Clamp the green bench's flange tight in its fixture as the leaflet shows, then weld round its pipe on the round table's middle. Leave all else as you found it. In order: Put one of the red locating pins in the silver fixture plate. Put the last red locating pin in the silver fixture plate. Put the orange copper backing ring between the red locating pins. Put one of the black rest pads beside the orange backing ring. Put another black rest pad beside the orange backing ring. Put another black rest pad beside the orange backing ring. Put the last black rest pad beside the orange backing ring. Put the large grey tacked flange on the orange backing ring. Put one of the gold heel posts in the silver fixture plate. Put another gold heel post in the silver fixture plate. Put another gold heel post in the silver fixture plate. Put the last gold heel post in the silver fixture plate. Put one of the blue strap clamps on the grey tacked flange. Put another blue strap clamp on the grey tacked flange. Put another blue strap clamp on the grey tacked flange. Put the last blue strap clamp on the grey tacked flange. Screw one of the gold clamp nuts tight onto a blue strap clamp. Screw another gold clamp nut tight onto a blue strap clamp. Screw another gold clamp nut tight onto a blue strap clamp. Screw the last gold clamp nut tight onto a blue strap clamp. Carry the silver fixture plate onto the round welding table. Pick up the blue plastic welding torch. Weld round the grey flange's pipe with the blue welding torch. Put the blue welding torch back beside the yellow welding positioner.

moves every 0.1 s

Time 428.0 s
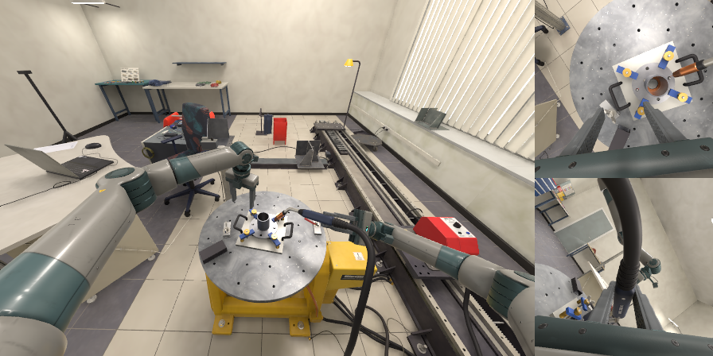C536 R551629363403476505522425562034e636606286 L473640396493599509589511456079e413569334 E500535

R498497501497500502500 L562469478506523506500
R498497502 L563472477507522507518
R497498504496499502500 L565476478507523506500e547483508
R497499505496499501500 L566479477507523507508
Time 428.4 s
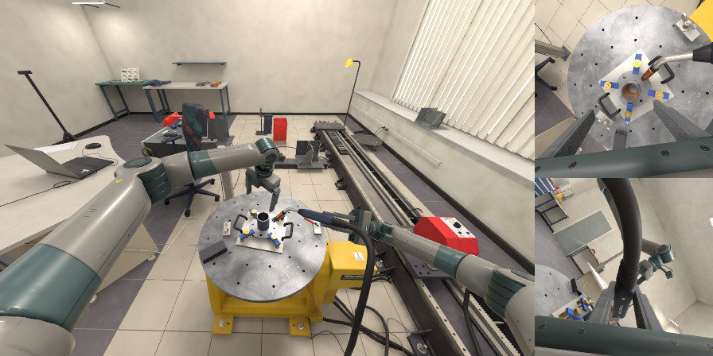C536 R551629364403475505522426563034e635606287 L493631390489598519575521437120e425564336 E500535

R497500506495499501500 L565483479507524507500
R497500507495499501500 L563485480507524507500
R497500507495499501500 L559489482507524506500
R496501508494499501500 L556491484507524506500
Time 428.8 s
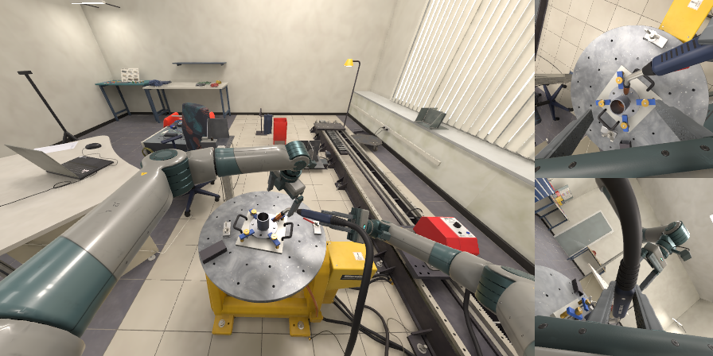C536 R550630366403475504521428566034e632607290 L513627384487595530553532422128e440559338 E500535

R496501509494499500500 L551495486507524506500e542492498
R496502509494499501500e487502514 L547498488508524507500
R496501509494499501500e486502516 L542500491508523507500
R497501508495499501500e485501514 L538501493508524506500
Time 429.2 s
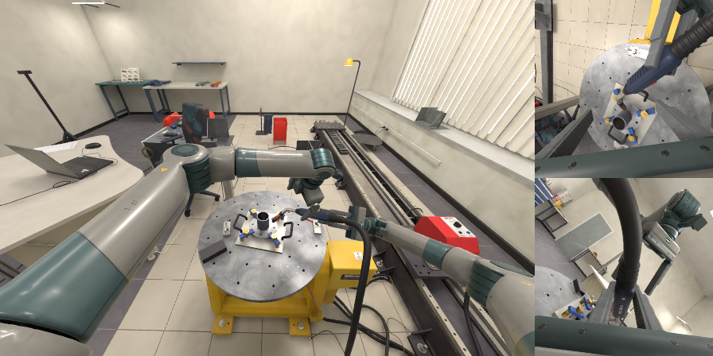C536 R549631370403476503519431569034e629607293 L529625380489591540529542414128e453556337 E500535

R497501508495499500500e486503513 L533504496507524506500
R496500508495499500500e487503512 L528506498507524506500
R496498507495499500500e488503511 L524508501507524507500
R497498507495499500500 L520509503507523507500
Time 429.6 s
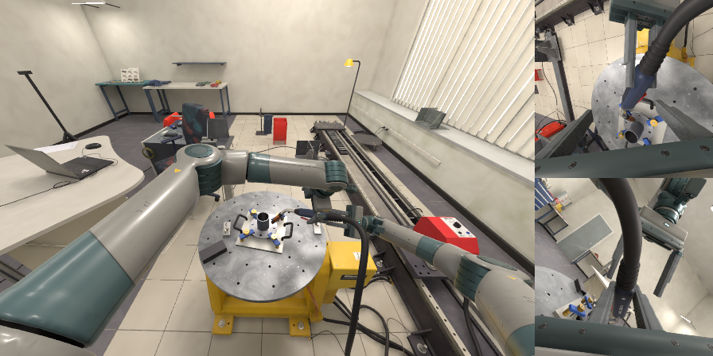C536 R549633372403477502518433572034e625607297 L539628380495587549502549413128e459556336 E500535

R498497505 L516510505508524506500
R498496504496500501500 L513512507507522506500
R498496503 L509519512505517504500
L508524517503510503500
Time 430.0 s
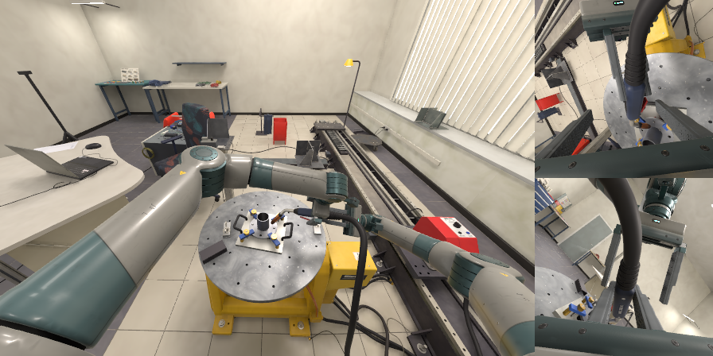C536 R549633374403477501517434574034e624608298 L544632382501583556478555419128e461557335 E500535

R498496501497500501500 L505524518502505501500
L503519515
L501511508
R498496498
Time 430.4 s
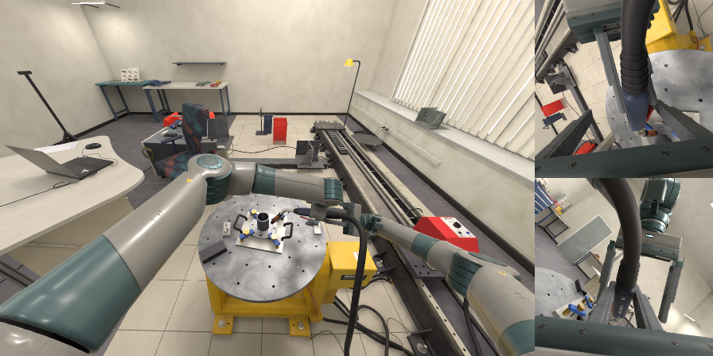C536 R549633375403477501516435574034e623608299 L546640388503582557474556421128e463562334 E500535

L499500500
hold
hold
hold
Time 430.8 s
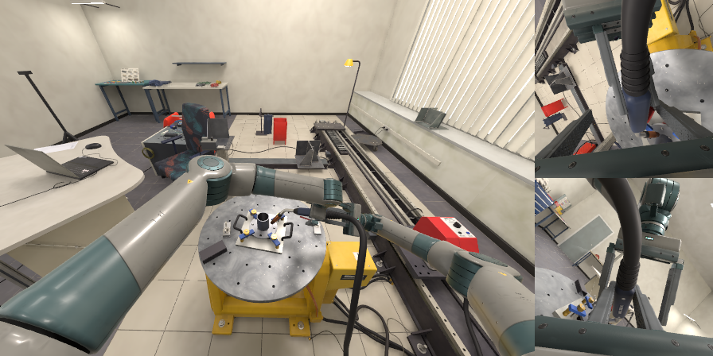C536 R549633374403477501516435574034e623608299 L546640388503582557474556421128e463563335 E500535

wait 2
R498495499
L499497498
hold
R499496499
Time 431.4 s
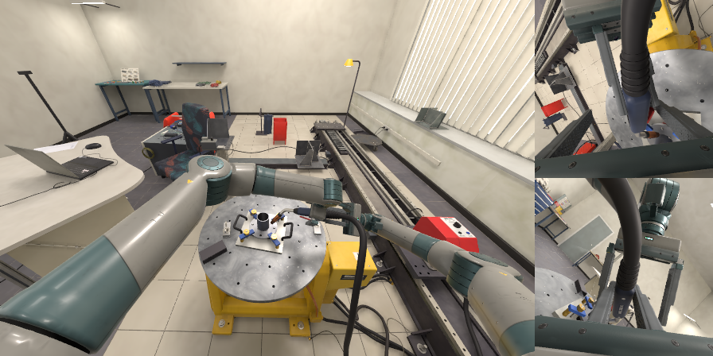C536 R548633374403477501516435574034e623608299 L546640388503582557474556421128e463563335 E500535

hold
hold
R499499492500502501500 L499500493502501500500
R498501484503503501500 L499501485505503501500
R498504472507506502500 L500502474509505501500
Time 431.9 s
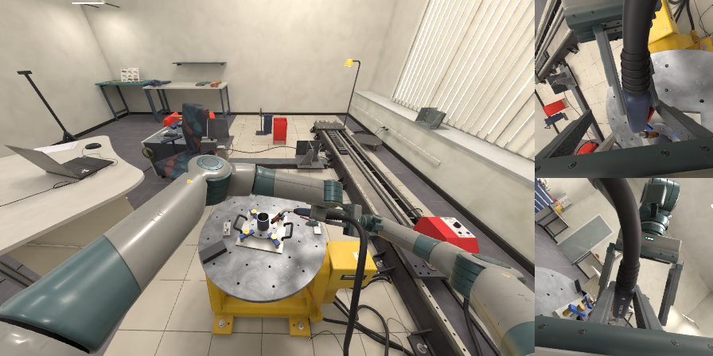C536 R548633373403477502517433572034e625608297 L546640387503581558473557422128e462563334 E500535

R498505462510507502500 L501501464513507501500
R495506453513509501500 L499501456516508500500
R492506448515509499500 L497500451518509498500
R488505446517509498500 L493500449519510497500e497509500
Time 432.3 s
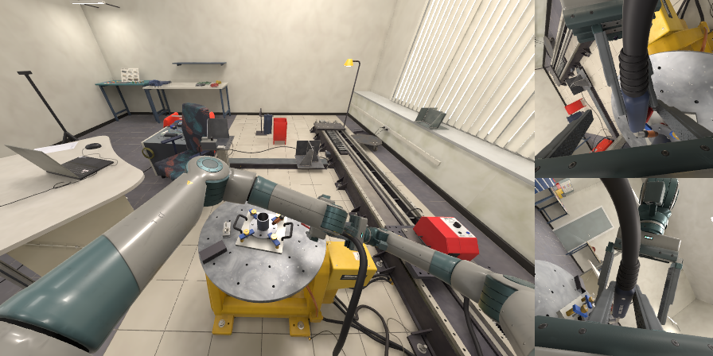C536 R547636360403476507524423560034e634610284 L546641375508571570467568435128e461564335 E500535

R484505446517509496500 L489499449519510495500e496510500
R479504447517509494500 L484499449518510494500e494513500
R474504448516509493500 L479498450518510492500e492515500
R469503450515509491500 L474498451517510490500
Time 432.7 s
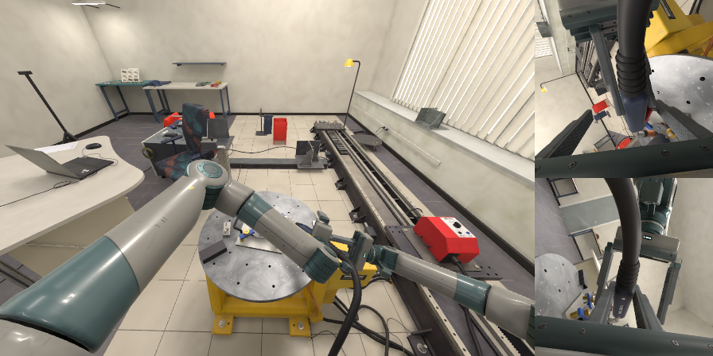C536 R542639344403481513523411540034e643610269 L542641359521554582465582455128e459567335 E500535

R464503452514509490500 L470498454516510488500
R460504456513509488500 L466498457514510487500
R456505460512509487500e506502478 L461499461513510486500e460539498
R452504465511509486500 L457498465512510485500e443548495
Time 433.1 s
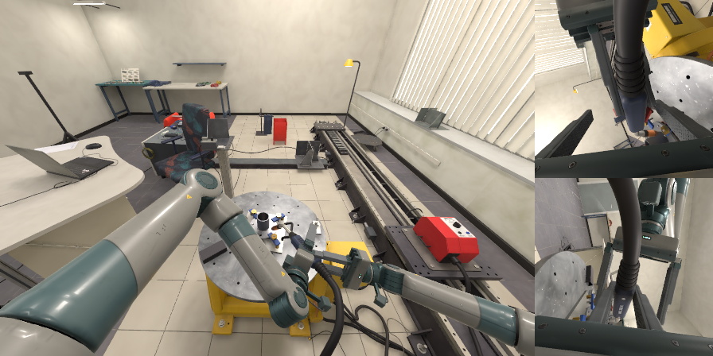C536 R530641330403492522513404523034e647609259 L533640346537536586473592473128e452575336 E500535

R450503470509509486500 L454499469510509484500e428554490
R452501476507508487500 L455497475508509484500e422549485
R457499481505507488500 L460496481506508485500e423541481
R467498487503505491500 L469496487505506489500e434531482
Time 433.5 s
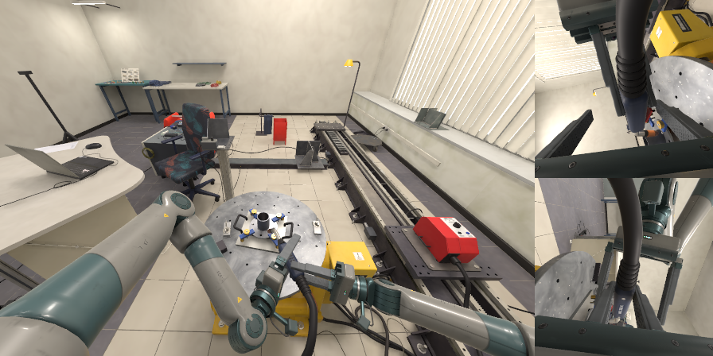C536 R516643323405506531498401513034e647612257 L519640337550520584487598484128e429591332 E500535

R476497491502503494500 L477497492504504492500e450522484
R486498496501502498500 L486499496e466516487
R493500499 L493501500e476512490
R496501502500501501500 L497502502e482509492
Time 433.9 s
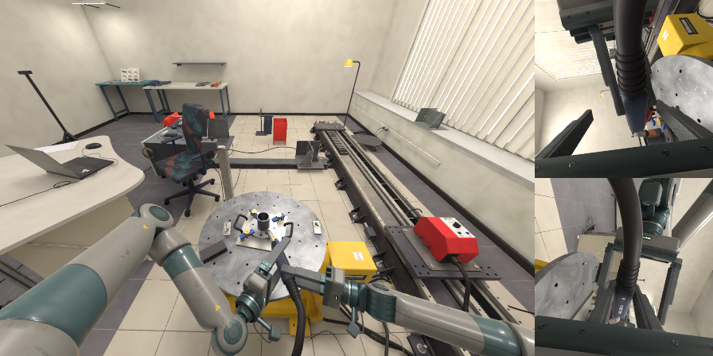C536 R510643321407511534492401511034e645614259 L514640335554514583494599487128e416597327 E500535

R498501502 L498502503e485508493
R498501503 L498503502e486508493
R498501503 L498503502500500499500e487510492
R498501503 L498503502e487509492
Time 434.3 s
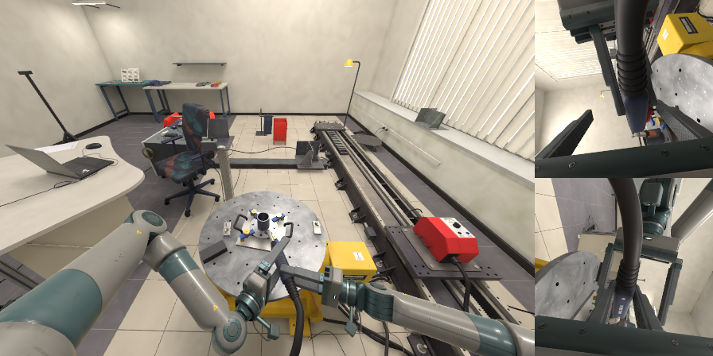C536 R510644322407512534491401510034e644614259 L513641336554514583494599487128e412601325 E500535

R498501502 L498503503e487508493
R498502502 L498503502e488509492
R498502502 L498503502e488509492
R498502502 L498503502e488509491
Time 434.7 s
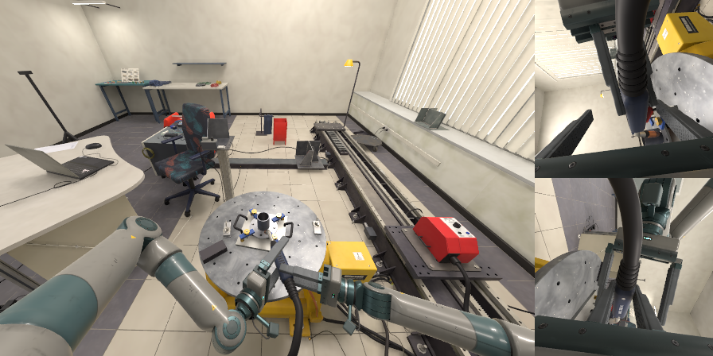C536 R509646323407512534491401510034e644615260 L513642338554514583494599487128e408604322 E500535

R498501503 L498503502e488509491
R498501502500501502500 L498503502e488509491
R498501502 L498502503e489508492
R498501502 L498503502e492505494
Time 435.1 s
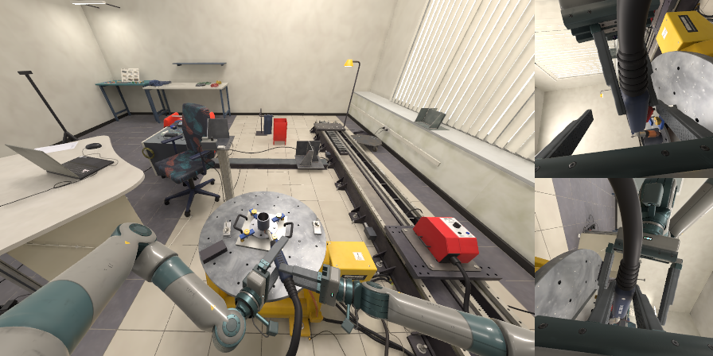C536 R509647324407511534492401510034e643616260 L513643339554514583494599487128e405607319 E500535

R498501503500501502500 L499502502e495502497
R499502503 L499503502e497500499
R499502503 L499503503e497500499
R499502503 L498503503e497499500
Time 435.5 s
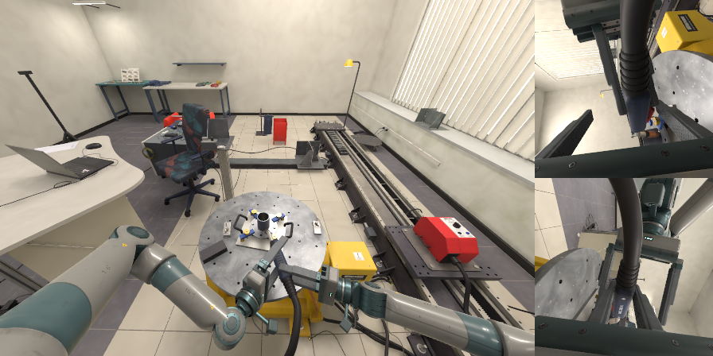C536 R509649325407511535492401510034e642617260 L513645340554514583494599487128e404608318 E500535

R498501503 L498503502
R498501503 L498503502
R498501502 L498503502
R498501502 L498502502
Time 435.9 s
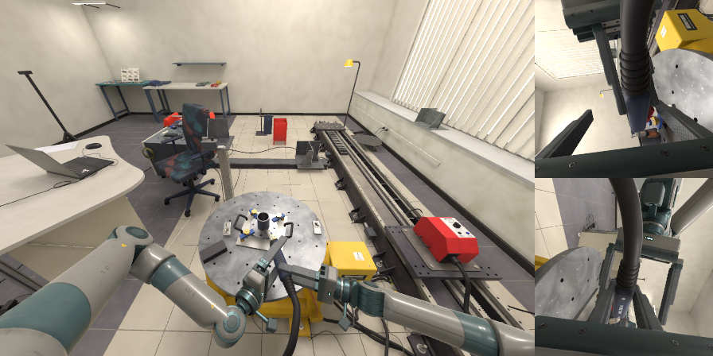C536 R509650326407511535492401510034e641618261 L512646341554514583494599487128e403608318 E500535

R498501502 L498502502
L499501501
hold
hold
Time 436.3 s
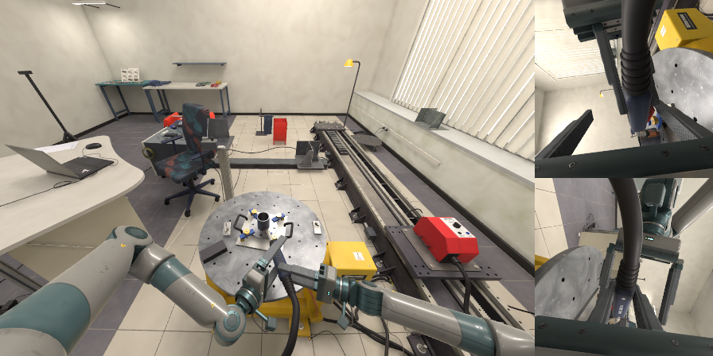C536 R508651327407511535492401510034e641619261 L512647342554514583494599487128e403608318 E500535

hold
R499497499500500502500
L499498499
L499492499
R500497499 L499485500
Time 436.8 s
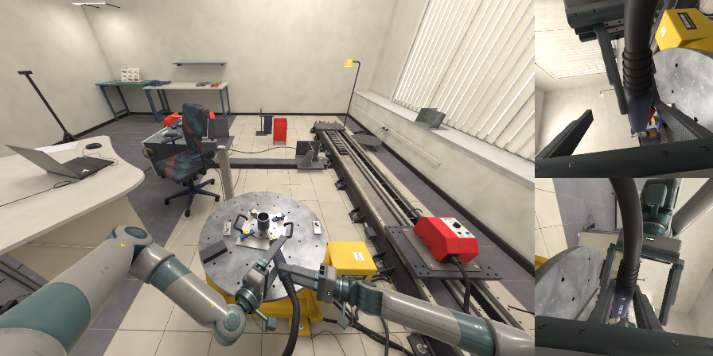C536 R508651327407510534492401509034e641619261 L512646342554514583494599487128e403608318 E500535

R504497500499500503500 L503486501500499502500
R508497501499499505500 L507491502499498504500
R512498502498498506500 L512496503499498505500e519496510
R514498503497498507500 L513498504499497505500e522497510
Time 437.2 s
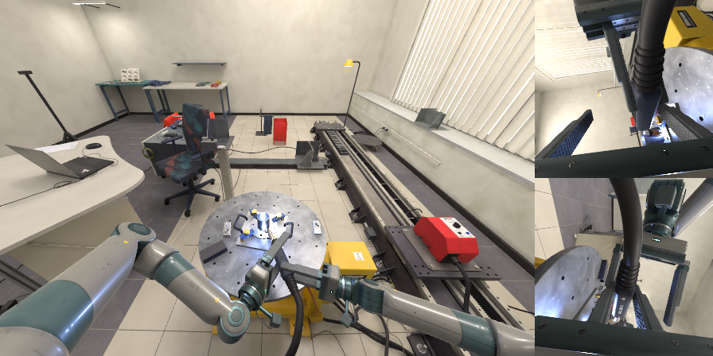C536 R511650328406507532496401509034e641618261 L514643343552517584491599486128e405606320 E500535

R514498503497498507500 L514499504499497505500
R514497503497498507500 L513500504498497505500
R513497503497498506500 L513500504498497505500
R513497504497498506500 L513500505498497505500
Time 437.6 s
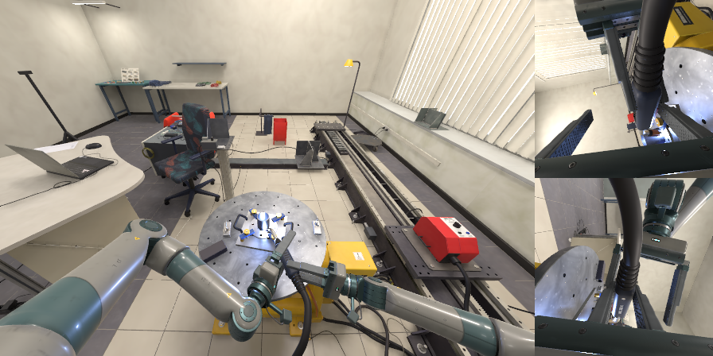C536 R516650329404502529501401511034e642618260 L519643344548522585485598483128e412606322 E500535

R513497505496498506500 L513500505498497505500
R513496505496497507500 L513499506498497505500
R512496506496497507500 L513499506497497505500
R512495506496497507500 L512499506497497505500
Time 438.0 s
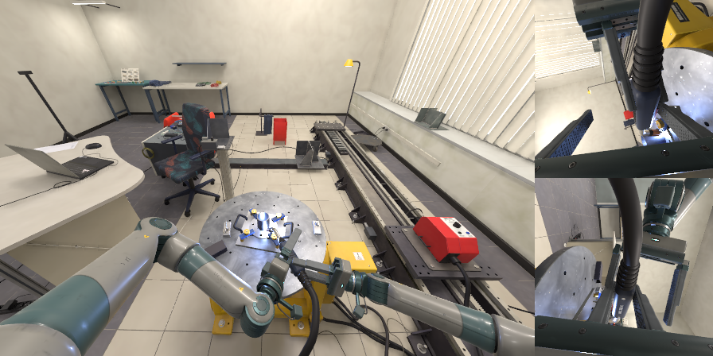C536 R520650331403497526507401515034e642616261 L523644346544527586480596480128e419606324 E500535

R511495506496498506500 L512498507497497505500
R511495506496498506500 L512499507497497505500e520492507
R511495507496498506500 L512498507497497505500
R511495507496498506500 L512498507497497504500
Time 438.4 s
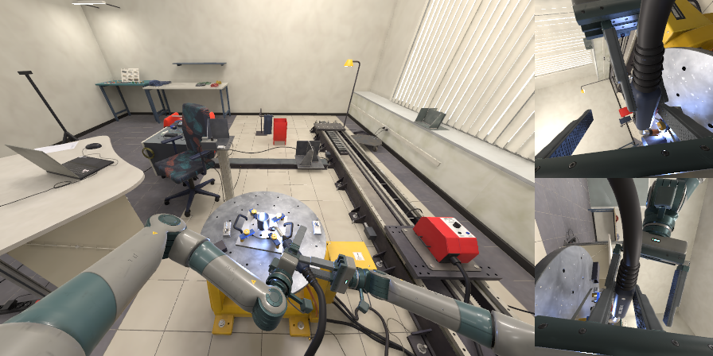C536 R524649333403493523512402518034e642616262 L527644349539532586475594476128e425604326 E500535

R511495508495497506500 L511498508496497504500
R511494508495497506500 L511498508496497504500
R510494508495497506500 L510498509496497504500
R510494508495498506500 L510498508496498504500
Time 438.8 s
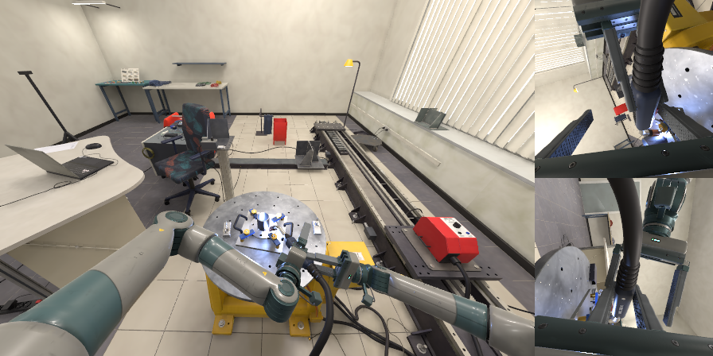C536 R528649336403489519516404522034e641616264 L531644352534538586472591471128e431603327 E500535

R510494509494498506500 L510498509496497504500
R510494509494498505500 L510498509496497504500
R510494509494497505500 L510497510496497503500
R509493509495497505500 L509497510496497503500
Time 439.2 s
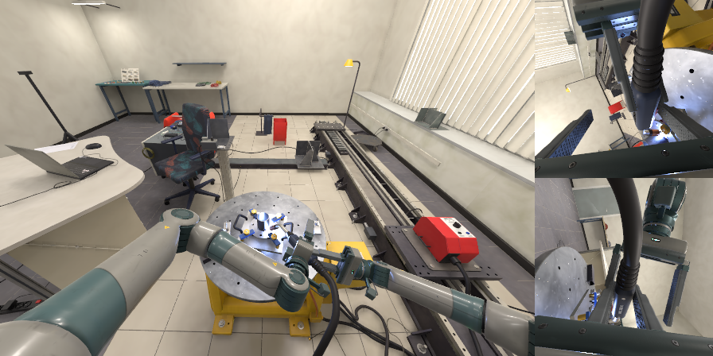C536 R532648339403485517519406528034e641615267 L534644355530543585469589466128e436601328 E500535

R509493510494497505500 L509497510495497503500
R509493510494498505500 L508498510495497503500
R508493510494498505500 L508498510495497503500
R508493511494498505500 L508497510495497503500e514490504
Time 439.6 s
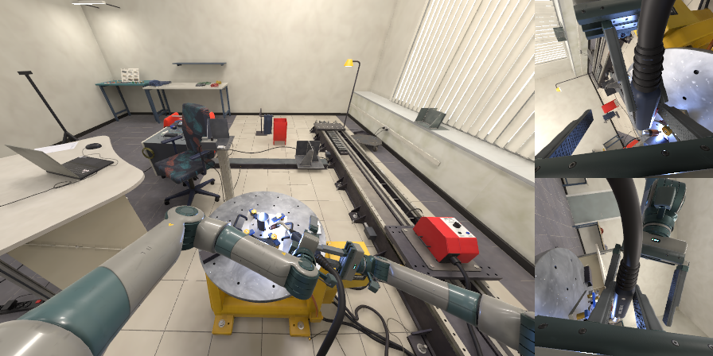C536 R535646342403482515522408533034e639615269 L537644359525549584467585460128e440599329 E500535

R508493511494497504500 L508496510495497503500
R508493511494497504500 L508496511495497503500
R508493511493497504500 L508497511495497502500
R508492511493498504500e496496514 L507497511495497502500
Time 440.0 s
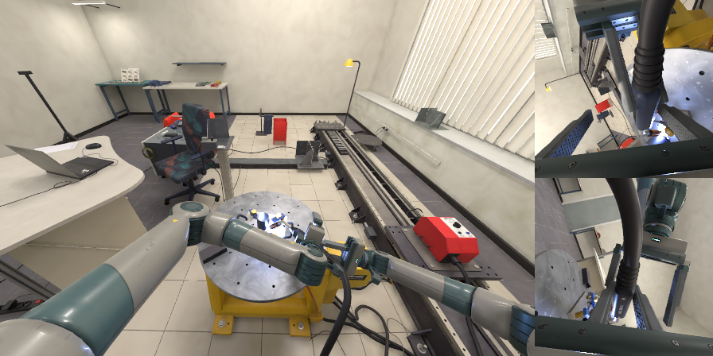C536 R538645346403479512524411539034e638615273 L539643363520554582465582454128e444596330 E500535

R507492511493498504500e496496515 L506497511495497502500
R507492512493497504500e495496515 L506497512495497502500
R506492512493497503500e493499514 L506496512495497502500
R506492513493497503500e492499513 L506496512495497502500
